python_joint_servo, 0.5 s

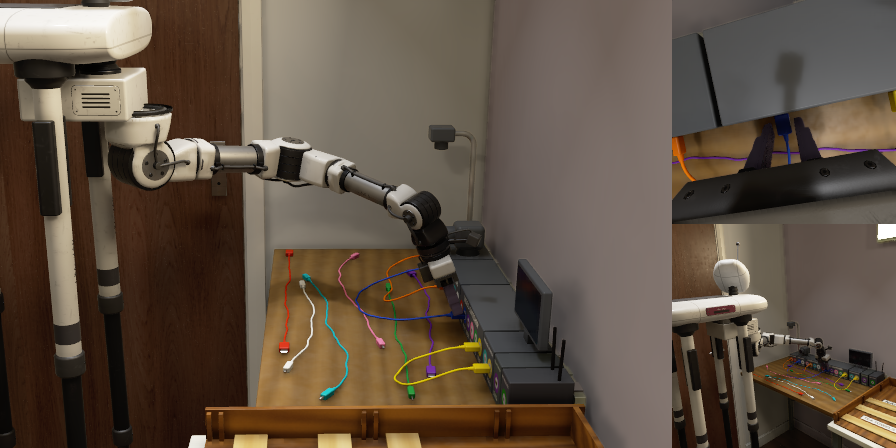R joints -42 84 98 87 -68 -68 -51, 884 -18 62, 36 1 -93, 1 -100 0, 29. Torso joints 667. Base. Camera 590 -1668 728, 2 96 -28, 100 -2 1
arm.servo_j([-0.727, 1.470, 1.712, 1.516, -1.185, -1.182, -0.894])
arm.gripper.move(0.029)
torso.move(0.667)
base.move(0.000, 0.000, 0.000)

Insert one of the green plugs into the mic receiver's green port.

arm.servo_j([-0.724, 1.497, 1.687, 1.613, -1.266, -1.165, -0.653])
arm.gripper.move(0.026)
